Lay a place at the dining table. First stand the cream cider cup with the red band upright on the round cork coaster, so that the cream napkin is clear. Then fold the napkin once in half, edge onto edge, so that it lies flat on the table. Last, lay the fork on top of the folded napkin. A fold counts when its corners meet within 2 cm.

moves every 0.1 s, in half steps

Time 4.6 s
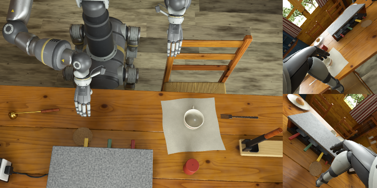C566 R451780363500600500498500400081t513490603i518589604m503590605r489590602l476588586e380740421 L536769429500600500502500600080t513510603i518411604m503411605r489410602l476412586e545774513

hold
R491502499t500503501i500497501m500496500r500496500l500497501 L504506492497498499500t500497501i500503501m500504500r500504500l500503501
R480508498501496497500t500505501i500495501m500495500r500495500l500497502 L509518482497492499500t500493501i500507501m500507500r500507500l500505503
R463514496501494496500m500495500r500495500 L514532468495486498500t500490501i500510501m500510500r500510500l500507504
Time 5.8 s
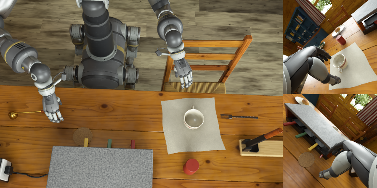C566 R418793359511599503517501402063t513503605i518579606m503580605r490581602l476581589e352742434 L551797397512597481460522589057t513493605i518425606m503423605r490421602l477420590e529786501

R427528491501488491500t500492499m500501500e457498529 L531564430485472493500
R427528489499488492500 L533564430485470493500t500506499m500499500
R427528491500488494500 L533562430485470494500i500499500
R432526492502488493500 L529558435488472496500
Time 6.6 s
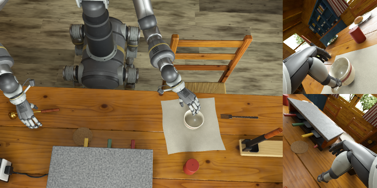C566 R392802356519598506532500405070t513498604i518581606m503581605r490581602l476581589e341742443 L562819373527592472436539566065t513500604i518422605m503422605r490421602l477420590e512790477

R494502500
R498500501
hold
L502500499
hold
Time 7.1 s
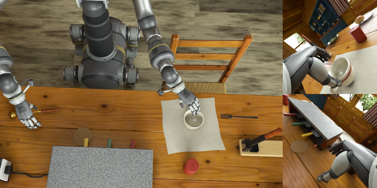C566 R392803356519598506532500405070t513498604i518581606m503581605r490581602l476581589e341742443 L563819373527592472435539565065t513500604i518422605m503422605r490421602l477420590e512790476

L500502500t500497500i500502500m500502500r500502500
L499516498t500494500i500505500m500505500r500505500l500502501
L499532498t500494500i500505500r500505500
L499544496t500494500i500505500m500505500r500505500l500503501e510498499
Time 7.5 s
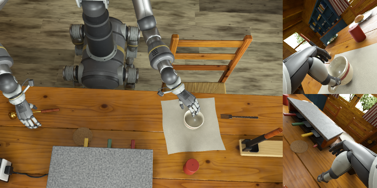C566 R392802356519598506532500405070t513498604i518581606m503581605r490581602l476581589e341742443 L563823372527592472435539565057t513495604i518426605m504426605r490425602l477422591e511790475

L497552499t500495500i500505500m500505500r500505500l500504501e513498500
L500550500t500495500i500505500m500505500r500505500l500504501e501498496
L498544501t500495500i500505500m500505500r500505500l500506500e493498492
L498532501t500495500i500505500m500505500r500505500l500506500e493500492
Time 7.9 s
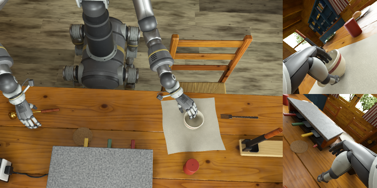C566 R392802355519598506531500405070t513498604i518581606m503581605r490581602l476581589e341742443 L562834372527592472435539565045t513489604i518432605m504431605r490431602l477427592e512789474

L500522500i500505500m500505500r500505500l500505500e496500493
Lt500496500i500505500m500505500r500505500l500505500e499500496
Lt500497500i500505500m500505500r500505500l500506500
Lt500496500i500505500m500505500r500505500
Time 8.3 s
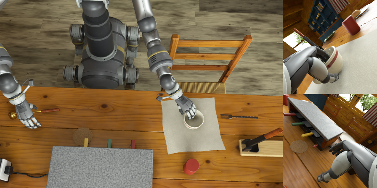C566 R392803356519598506532500405070t513498604i518581606m503581605r490581602l476581589e341742443 L562836372527592472435539565035t513485604i518438605m504437605r490437602l477434592e512789473

Lt500496500i500505500m500505500r500505500l500505500
Lt500496500i500505500m500505500r500505500l500505500
Lt500496500i500505500m500505500r500505500l500505500
Lt500496500i500505500m500505500r500505500l500505500
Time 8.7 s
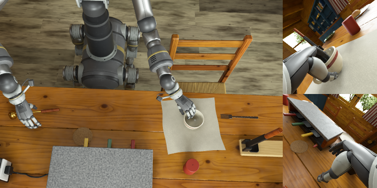C566 R392802355519598506532500405070t513498604i518581606m503581605r490581602l476581589e341742443 L562836372527592472435539565024t513480604i517444605m504443605r490443602l477441592e512789473

Lt500496500i500505500m500505500r500505500l500505500
Lt500496500i500505500m500505500r500505500l500505500
Lt500496500i500505500m500505500r500505500l500505500
Lt500496500i500505500m500505500r500505500l500505500
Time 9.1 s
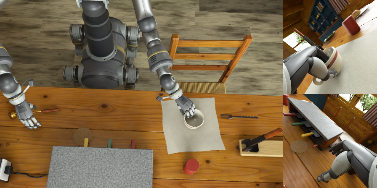C566 R392802355519598506532500405070t513498604i518581606m503581605r490581602l476581589e341742443 L562836372527592472435539565014t513476604i517450605m504449605r490449602l477446592e512789473

Lt500496500i500505500m500505500r500505500l500499500
Lt500495500i500506500m500505500r500505500l500498500
Lt500495500i500506500m500505500r500505500
Lt499495500i500503500m500504500r500505500
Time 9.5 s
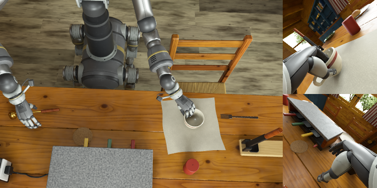C566 R392802355519598506532500405070t513498604i518581606m503581605r490581602l476581589e341742443 L562836372527592472435539565004t513471605i518454606m504455606r490455602l477446592e512789473

Lt500494498i500505498m500501499r500505500
Lt501483493i499510495m500503497r500503499l500501500
Lt503473487i499516492m500505496r501505498
Lt503472486i498516492m500506497r501506497
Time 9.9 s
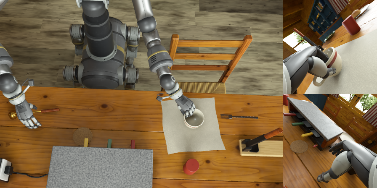C566 R392803355519598506532500405070t513498604i518581606m503581605r490581602l476581589e341742443 L562836372527592472435539566000t513469604i517456605m504459603r489456603l477446592e512789474

Li499517492l500501500
Li500518492l500501500
Lm501503498
Ll500502500
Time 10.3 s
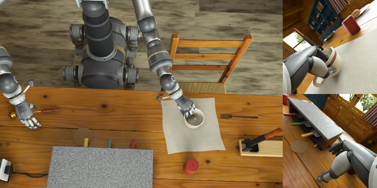C566 R392802355519598506532500405070t513498604i518581606m503581605r490581602l476581589e341742443 L562837372527592472435539566000t515468604i517456606m503460603r489458603l477447592e512789473

L500496500
L500484500
L497466499t500475487l501502500
L487446498
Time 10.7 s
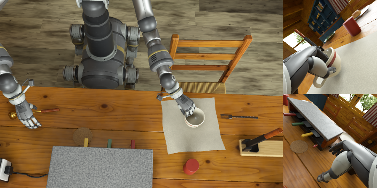C566 R392802355519598506532500405070t513498604i518581606m503581605r490581602l476581589e341742443 L562833372527592472435539565000t515468604i517456606m504460603r489458602l477449592e512789474

L468438498499504498500
L439454495499516498500
L415474493500528500500
L404488493500530500500l500501500
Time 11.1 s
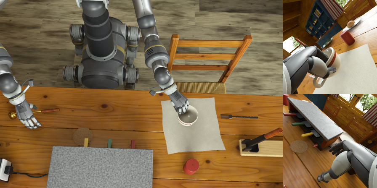C566 R392802355519598506532500405070t513498604i518581606m503581605r490581602l476581589e341742443 L550823371524592469443539572000t514468604i517456606m504460603r489458602l477450592e511791479

L402494491500530500500e497504522
L400500492500530500500e498504518
L402500491500528500500e493504511
L400500492500528500500l500502500e502500506
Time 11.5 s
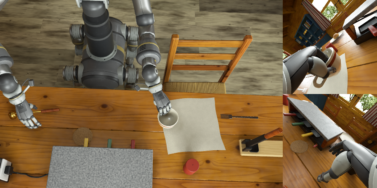C566 R392803356519598506532500405070t513498604i518581606m503581605r490581602l476581589e341742443 L528823369517592465460539583000t514468604i517456606m504460603r489458602l477451592e510792483

L399498490500528500500e505498502
L402498491500528500500e505498496
L399498490498530501500t499475488l500502499e506498492
L399500490498530501500e502498487
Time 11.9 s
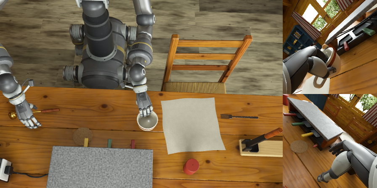C566 R392803355519598506532500405070t513498604i518581606m503581605r490581602l476581589e341742443 L505823367509592462480539590000t514468604i517455606m504460603r489458602l477453592e511791482

L402500491500528500500
L402498491500528500500
L402498491500528500500
L400500492500528500500
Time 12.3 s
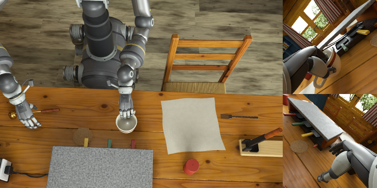C566 R392803355519598506532500405070t513498604i518581606m503581605r490581602l476581589e341742443 L483823365501592461500539592000t514469604i517456606m504460603r490459602l477453591e508791478

L399498490498530501500
L399498490500530500500e495490460
L401498489500528500500e504484450
L404502491500528500500t498475487i499519491m500503499r501504498l501500500e497482448
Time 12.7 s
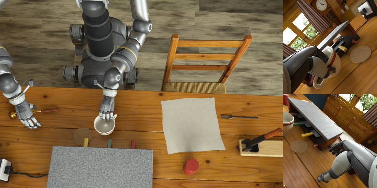C566 R392803355519598506531500405070t513498604i518581606m503581605r490581602l476581589e341742443 L460823363492592462520539590000t514469604i517456606m504460603r490459602l477453591e506789469

L406504492500528500500e484484453
L410506491499526503500e475486458
L423510492501522502500e474488462
L444508496500516500500e480490471
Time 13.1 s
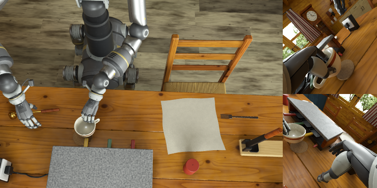C566 R392803355519598506532500405070t513498604i518581606m503581605r490581602l476581589e341742443 L440825361484592465537539585000t514469604i517456606m504460603r490459602l478452591e502786460

L465504497500510500500
L483502500
hold
L500500500498500501500
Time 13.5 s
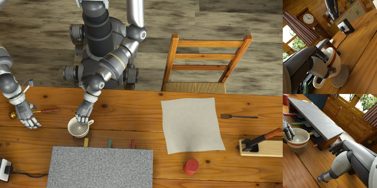C566 R392802355519598506532500405070t513498604i518581606m503581605r490581602l476581589e341742443 L435826361483592465541539583000t514469604i517456606m504460603r490459602l478452591e500785457

L502498499
hold
L501502502
L497514503
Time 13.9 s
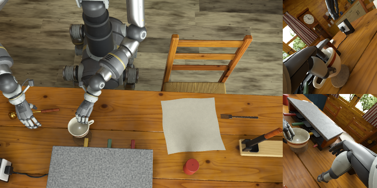C566 R392802355519598506531500405070t513498604i518581606m503581605r490581602l476581589e341742443 L435826360483592465541539583000t514469604i517456606m504460603r490459602l478452591e500785457

L494528502
L494536500
L498536501
L498526501
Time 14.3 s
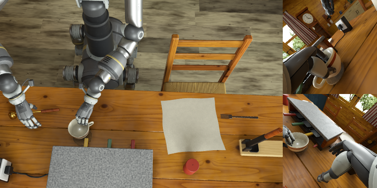C566 R392803355519598506532500405070t513498604i518581606m503581605r490581602l476581589e341742443 L434833361483592465541539583000t514469604i517456606m504460603r490459602l478452591e496785458

L500516500t497475488l499500500
L500506500
hold
hold
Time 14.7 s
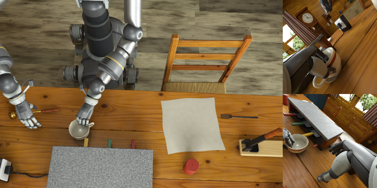C566 R392802355519598506532500405070t513498604i518581606m503581605r490581602l476581589e341742443 L434835361483592465540539583000t513469604i517456606m504460603r490459602l477452592e495785458

L500500500t498482492i499513494m500502499r500503498
Lt499494499i500504499m500501500r500501500
Lt500501500i501500500m500499500r500499500l500499500
Li502499500
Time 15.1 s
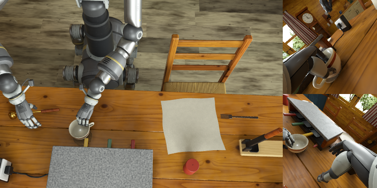C566 R392802356519598506532500405070t513498604i518581606m503581605r490581602l476581589e341742443 L434835361483592465540539583001t513470605i516455606m504460604r489458602l477452592e495785458

Lt500500499m500499499r500499500l500498500
Lt500500499i500499500m500499500r500499500l500498500
Lt500503500i500497500m500496500r500496500l500496500
Lt499507500i501491499m500490501r501493500l500493500
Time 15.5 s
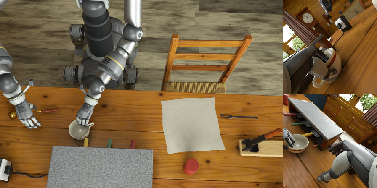C566 R392803356519598506532500405070t513498604i518581606m503581605r490581602l476581589e341742443 L434835361483592465540539583004t514472604i517453606m504458604r490456602l477449592e495785458

Lt499510500i501485499m500486501r500486500l500491500
Lt499510500i501488499m500486501r500489500l500491500
Lt500506501i500494500
Lt500501500i500499500r500495500
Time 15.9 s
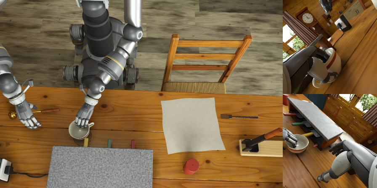C566 R392803356519598506532500405070t513498604i518581606m503581605r490581602l476581589e341742443 L434835361483592465540539583028t513482604i518440605m504442605r490443602l477439592e495785458

Lt500499500
hold
L500498500m499499500
L500488500
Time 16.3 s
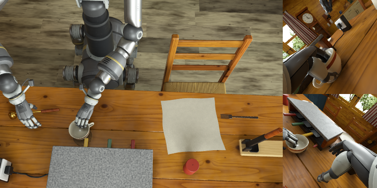C566 R392803355519598506532500405070t513498604i518581606m503581605r490581602l476581589e341742443 L434835361483592465540539583028t513481604i517440605m503441605r490440602l477438592e495785458

L500474500
L500460500
L503446501
L508434504
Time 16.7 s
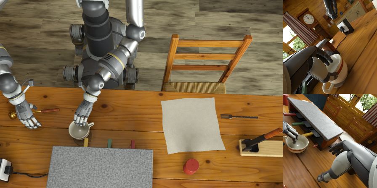C566 R392803355519598506532500405070t513498604i518581606m503581605r490581602l476581589e341742443 L435825361483592465540539583028t513481604i517440605m503440605r490440602l477438592e498785458

L512430504
L516444505
L516464505
L510484503
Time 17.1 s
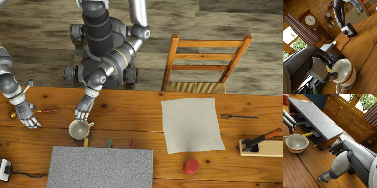C566 R392802356519598506532500405070t513498604i518581606m503581605r490581602l476581589e341742443 L438814362483592465540539583028t513481604i517440605m503440605r490440602l477438592e504785458

hold
hold
hold
Le506494494
L499498498503502501500
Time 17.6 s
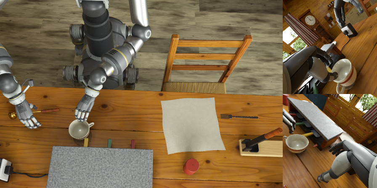C566 R392802355519598506532500405070t513498604i518581606m503581605r490581602l476581589e341742443 L438814362483592465541539583028t513481604i517440605m503440605r490440602l477438592e505784457

L501494496504506501500e524480473
L506492492509508501500e540466457
L519492487515508501500e553452446
L538496487519506500500e563438443
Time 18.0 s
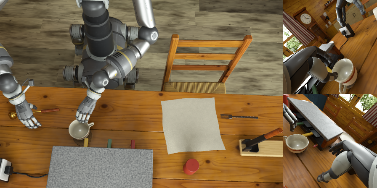C566 R392803356519598506532500405070t513498604i518581606m503581605r490581602l476581589e341742443 L440813360480594474545532583028t513481604i517440605m503440605r490440602l477438592e513777449

L563498487522500497500e572424444
L587500483526492495500e574416449
L604500483528484497500e572412458
L615496484528480497500e568414470
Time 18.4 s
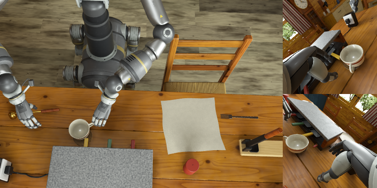C566 R392803355519598506532500405070t513498604i518581606m503581605r490581602l476581589e341742443 L461813357484598491538514591028t513481604i517440605m503440605r490440602l477438592e529759438

L616492486524478496500e557424482
L600492491520478497500e546438493
L576492495515482499500e535454497
L546494497508488499500e521472499
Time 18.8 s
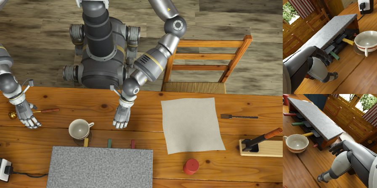C566 R392803356519598506532500405070t513498604i518581606m503581605r490581602l476581589e341742443 L481811356486599502524501597028t513481604i517440605m503440605r490440602l477438592e540745436

L519496500
hold
hold
hold
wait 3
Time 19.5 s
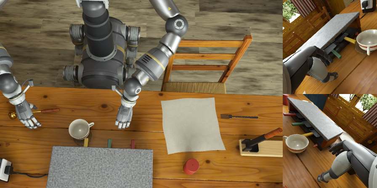C566 R392802356519598506532500405070t513498604i518581606m503581605r490581602l476581589e341742443 L482811356486599503523500597028t513481604i517440605m503440605r490440602l477438592e541744436

hold
Re497502497 Le503504497
R500498500 L500498500
Re491510499 Le509510497
Re489514498 Le511514496
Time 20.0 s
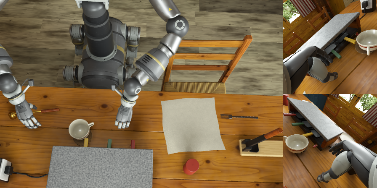C566 R392802355519598506532500405070t513498604i518581606m503581605r490581602l476581589e340743442 L482810356486599503523501597028t513481604i517440605m503440605r490440602l477438592e542745436

R500500500e486516496 L500500500e513518495
R499494498e484514497 Le514516493
Re484518495 Le516520492
Re481520494 L500496500e518522492
